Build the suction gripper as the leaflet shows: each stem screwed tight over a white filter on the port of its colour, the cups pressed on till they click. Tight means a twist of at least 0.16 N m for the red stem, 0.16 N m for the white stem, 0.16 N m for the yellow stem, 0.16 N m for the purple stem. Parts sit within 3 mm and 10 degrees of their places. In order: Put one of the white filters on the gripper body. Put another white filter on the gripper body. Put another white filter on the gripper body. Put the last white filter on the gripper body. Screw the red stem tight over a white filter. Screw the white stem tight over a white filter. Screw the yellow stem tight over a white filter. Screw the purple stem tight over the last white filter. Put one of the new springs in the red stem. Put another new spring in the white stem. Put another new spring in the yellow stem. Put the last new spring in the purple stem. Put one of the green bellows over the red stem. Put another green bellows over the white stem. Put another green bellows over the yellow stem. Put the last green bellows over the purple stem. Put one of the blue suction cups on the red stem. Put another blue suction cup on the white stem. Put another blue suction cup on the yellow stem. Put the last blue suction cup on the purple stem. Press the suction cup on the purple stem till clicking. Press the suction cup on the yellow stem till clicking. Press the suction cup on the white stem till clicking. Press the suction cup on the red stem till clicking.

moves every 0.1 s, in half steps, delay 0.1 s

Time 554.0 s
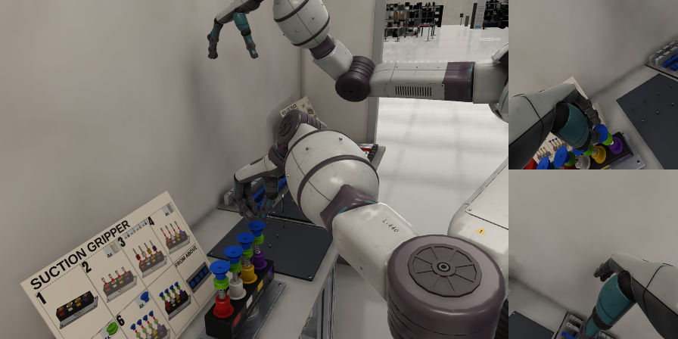C521 R486521558500600501409500541119t521486652i530630654m506630655e586546576 L501608464496600501591504459006t522456653i534429655m509430655e555575341

L500502500t499500500i500501500m500501500
L500514500t500495499i500502499m500502499
L500526500t501491497i499503498m499504498
L500528500t500501501i500498501m500498501
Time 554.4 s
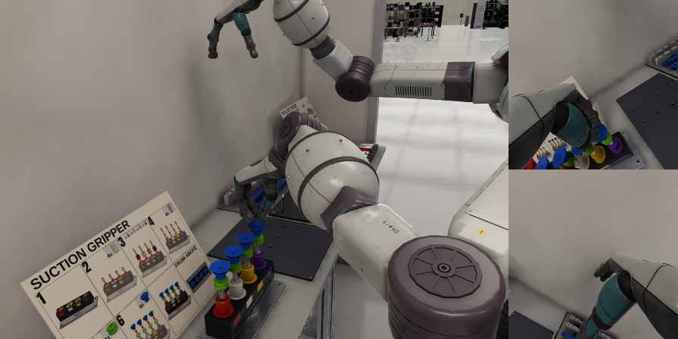C521 R486521558500600501409500541119t521486652i530630654m506630655e586546576 L501610464496600501591504459000t522452652i533433654m509432653e555575341

L500522500
L500518500
L500522500t499505502
L500522500i501497501
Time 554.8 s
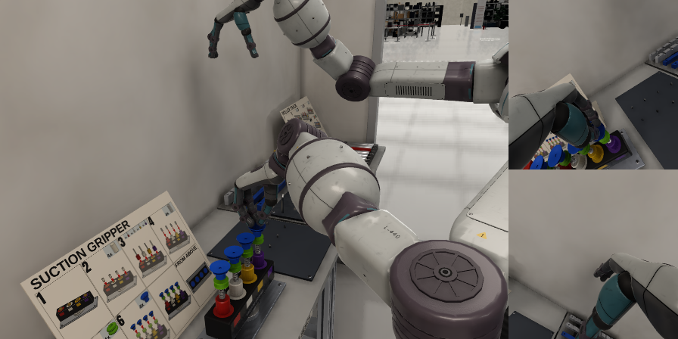C521 R487520557500600501409500541119t521486652i530630654m506630655e586546576 L501612464496600502591505459000t522450652i533432654m509431654e556576341

L498518499t499506502m500498501
L498504499t499508502i501497501
L497488496t499509502i501496500e497486496
L489474477t499509502m500498500
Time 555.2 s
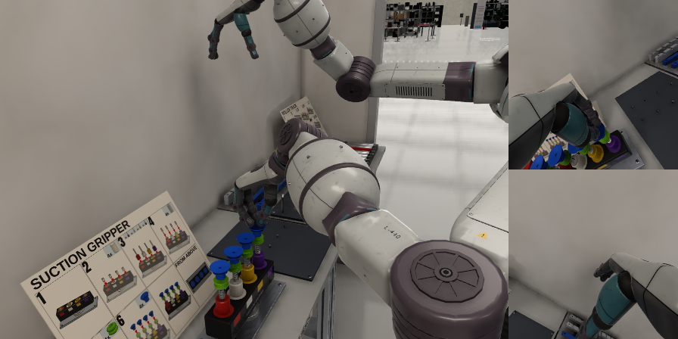C521 R486521558500600501409500541119t521486652i530630654m506630655e586547576 L501612464496600501591504459001t522451653i534430655m509430655e556576341

L480466455t500504501i500499500m500500499
L475480437t500498499i499501500
L474496436t500496499m500501500
L479516456
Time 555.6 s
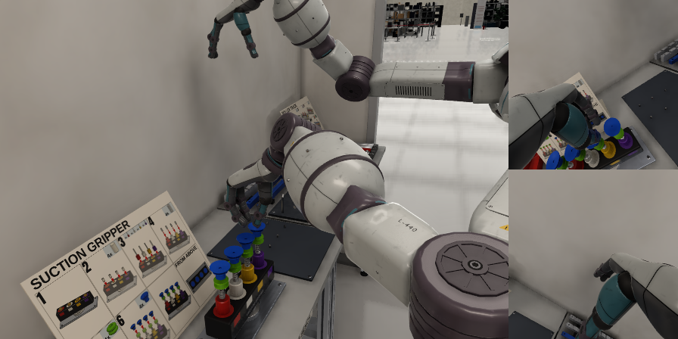C521 R486520558500600501409500540119t521486652i530630654m506630655e586546576 L497607454496600501591504459007t521457654i534429655m509429654e559570335

L487528480t500498500i500501500
L495530496
L498522499
L502518501
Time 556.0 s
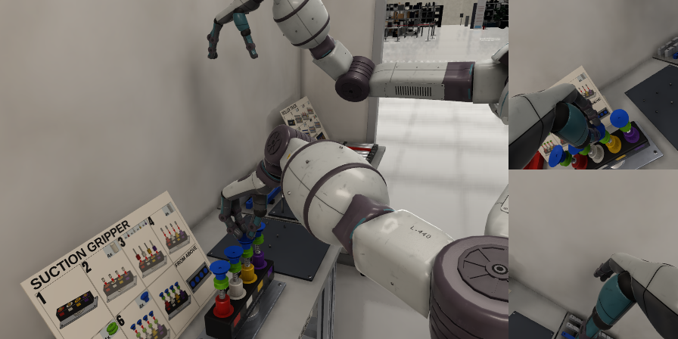C521 R486521558500600501409500541119t521486652i530630654m506630655e586546576 L494612450496600501591504459004t521455654i533430655m509430654e563569330

L501524498
L500524500
L498520499t501500500
L497506501m500499500
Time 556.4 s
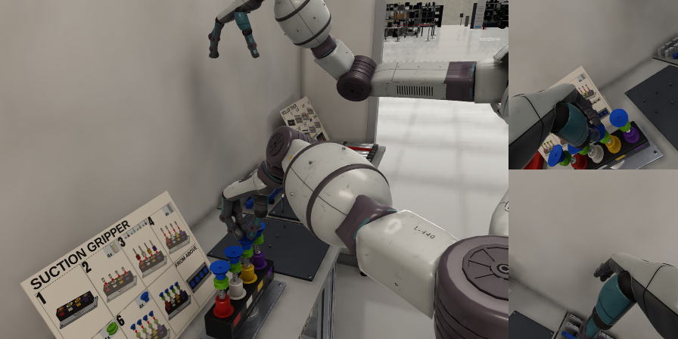C521 R487521557500600501409500540119t521486652i530630654m506630655e586546575 L495612450496600502591505459004t521454653i533430655m509430654e563569330

L497490496
L488476479
L479466456
L475476438
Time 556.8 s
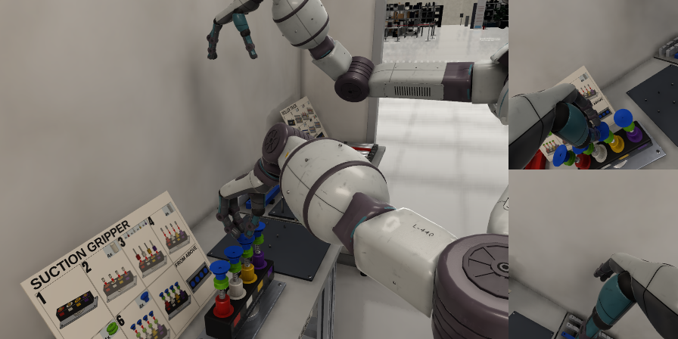C521 R485521558500600501409500541119t521486652i530630654m506630655e586546576 L493609447496600501591504459004t522454653i534430655m509429654e563568329

L474494434
L480516455
L488530479
L495532496
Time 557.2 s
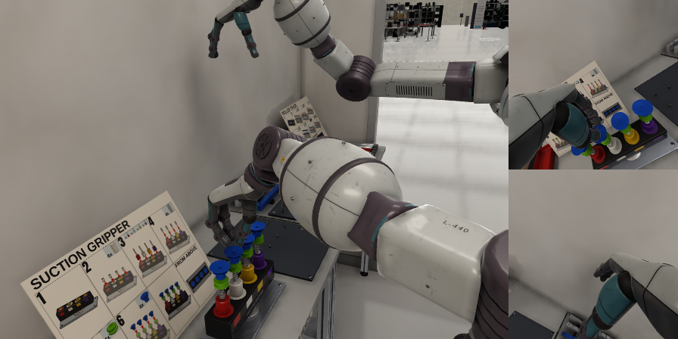C521 R486520557500600501409500540119t521486652i530630654m506630655e586546576 L488609436496600501591504458004t522454653i534430655m509429654e569561323

L497524501
L502520501
L503524499e501500498
Lm500500501e497496501
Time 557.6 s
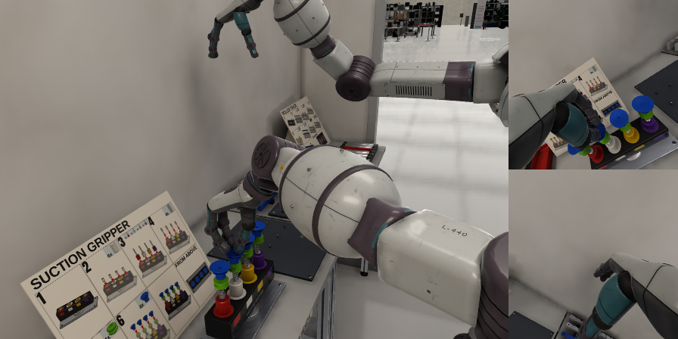C521 R487520558500600501409500541119t521486652i530630654m506630655e586546576 L488612436496600502591505458004t522454653i533430655m509429654e570562322

L500520500t499501500
L498506499m500501501
L497488496
L489474477
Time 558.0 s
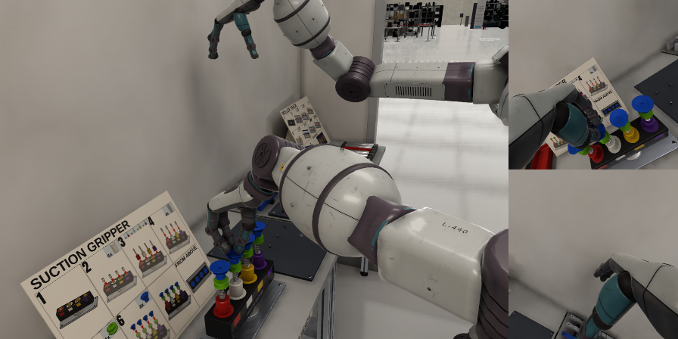C521 R486521558500600501409500541119t521486652i530630654m506630655e586547576 L488612436496600501591504458003t521454653i533430655m509430655e570561322

L480466455
L474478436m500500499
L474496436
L480516455
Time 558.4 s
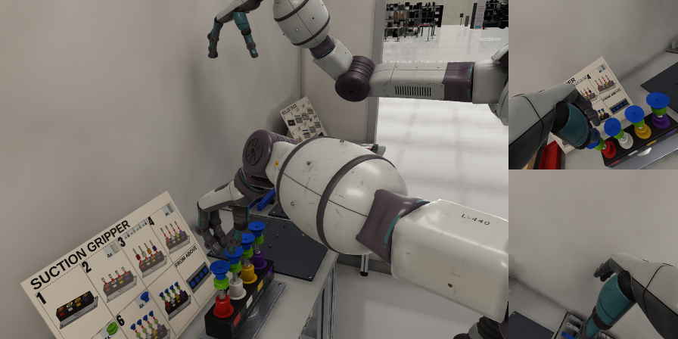C521 R486520557500600501409500540119t521486652i530630654m506630655e586546576 L483607424496600501591504459004t521454653i533430655m509430654e575555318

L490530480
L495532496
L497522501
L500518500
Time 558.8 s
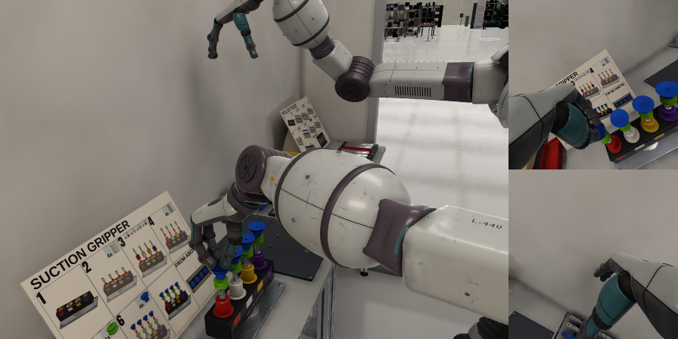C521 R486521558500600501409500541119t521486652i530630654m506630655e586546576 L481612422496600501591504458005t521455653i533430655m509430654e576555317

L503524499t501499500
hold
L498520499
L498502499m500499501
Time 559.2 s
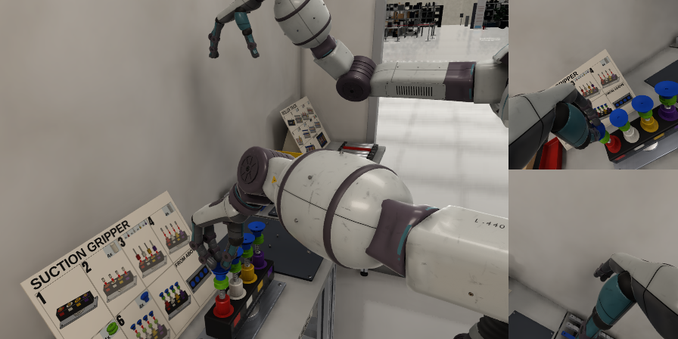C521 R487521558500600501409500541119t521486652i530630654m506630655e586547576 L482612421496600502591505458004t521454653i534430655m509430654e576555317

L498480499
L499448502
L500424500
L503430499
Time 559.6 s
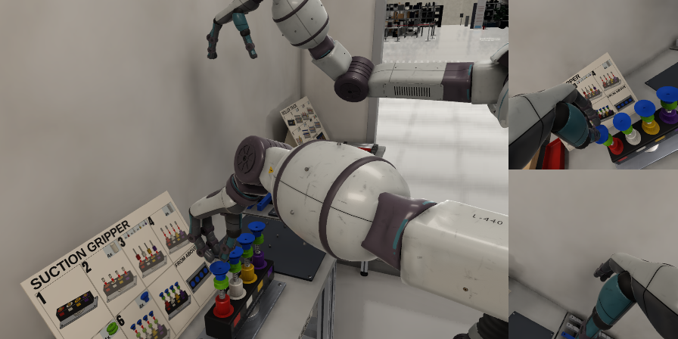C521 R486520557500600501409500540119t521486652i530630654m506630655e586546576 L481603421496600501591504459004t522454653i534430655m509429655e576553317

L502452501
L499478502
L497494501
hold
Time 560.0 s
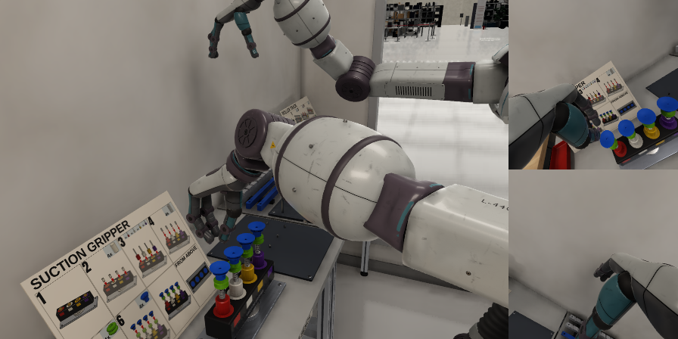C521 R486521558500600501409500541119t521486652i530630654m506630655e586546576 L482597422496600501591504459004t522454653i534430655m509429655e575552317

hold
L514492494t500502500i500498500m500499500
L529482487501500498500t500505500i500495500m500495500
L544470479499500497500t500509500i500492500m500492500
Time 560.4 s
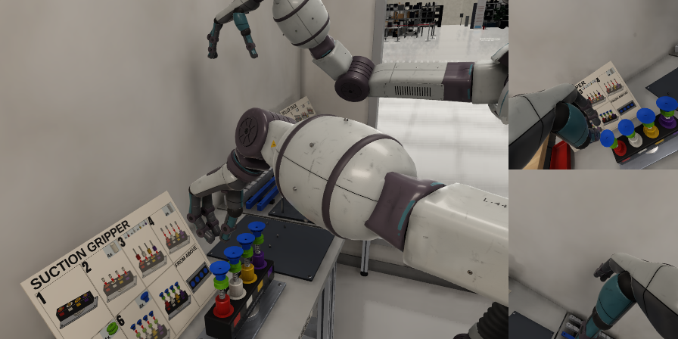C521 R486521558500600501409500541119t521486652i530630654m506630655e586546576 L483596421496600501591504459006t521455653i533429655m509429655e576552316

L554464475t500511500i500490500m500490500
L558460473497500496500t500511500i500489500m500489500
L554464475498500495500t500511500i500488500m500489500
L543470481t500511500i500488500m500489500
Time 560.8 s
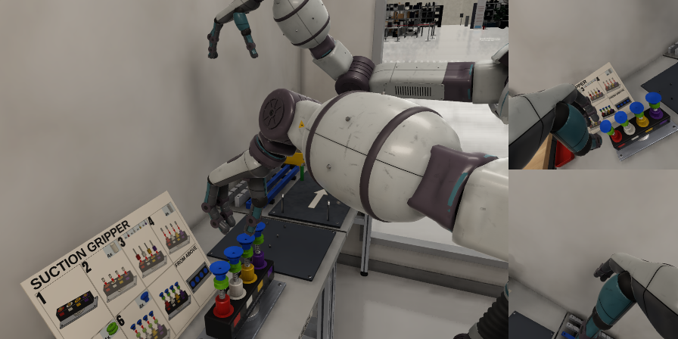C521 R486520557500600501409500540119t521486652i530630654m506630655e586546576 L496587415498600500591502459033t521469653i533415655m509415655e586541309

L529480487t500512500i500489500m500489500
L514490494t500510500i500491500m500490500
hold
Li500497500
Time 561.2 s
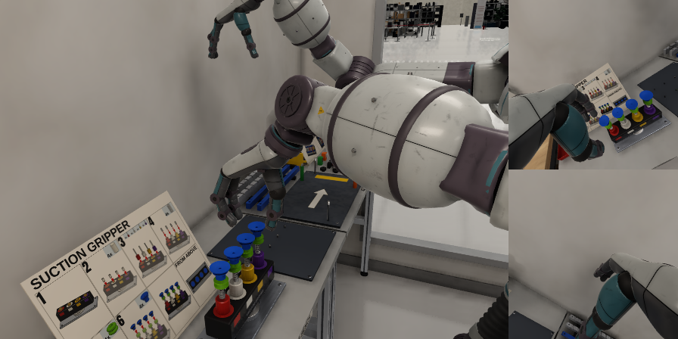C521 R486521558500600501409500541119t521486652i530630654m506630655e586546576 L500584413499600500591501459056t521480653i534404655m509403655e590537308

hold
hold
hold
hold
hold
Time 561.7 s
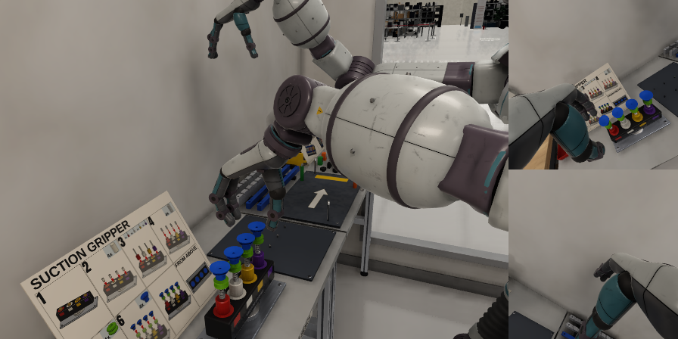C521 R486521558500600501409500541119t521486652i530630654m506630655e586546576 L500584413499600500591501459060t521482653i534402655m509401655e590537308

hold
hold
hold
hold
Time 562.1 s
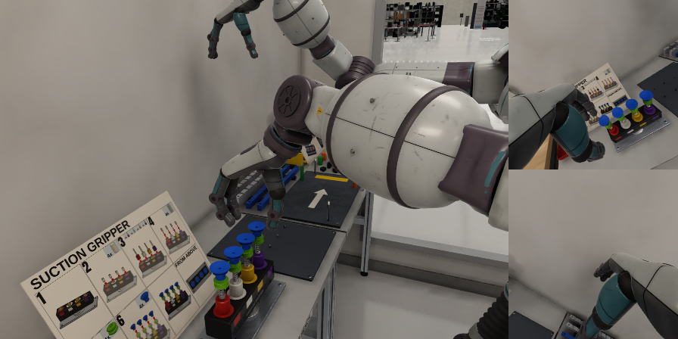C521 R486521558500600501409500541119t521486652i530630654m506630655e586546576 L500584413499600500591501459060t521482653i534402655m509401655e590537308

hold
hold
hold
hold
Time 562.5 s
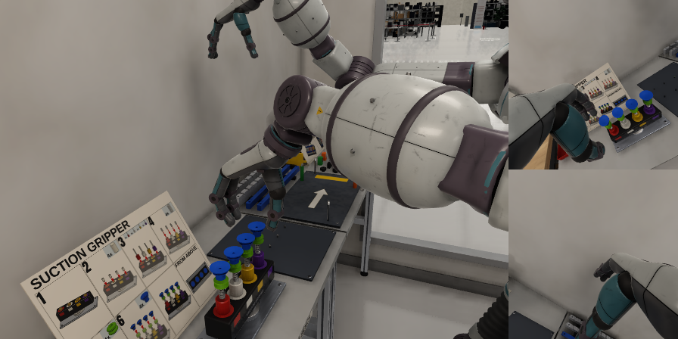C521 R486521558500600501409500541119t521486652i530630654m506630655e586546576 L500584413499600500591501459060t521482653i534402655m509401655e590537308

done
